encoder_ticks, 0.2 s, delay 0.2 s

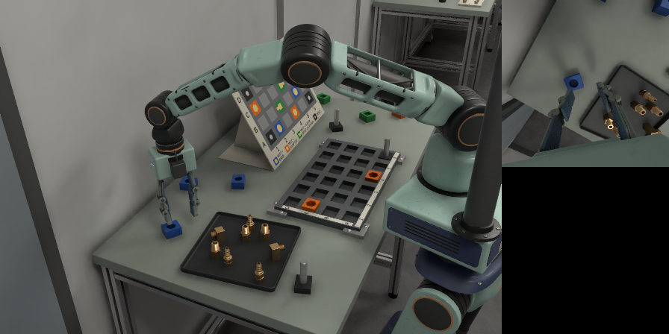R joints -49 60 -28 67 27 61 42, 546 353 71, -1 -2 -100, -37 -93 2, 54. Torso joints 433. Base. Camera -341 1027 871, 59 -62 -53, -74 -67 -4
1485,2730,1728,2808,2355,2737,2526,54,433,0,0,2048

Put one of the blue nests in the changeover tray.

1505,2788,1746,2716,2356,2753,2516,54,433,0,0,2048
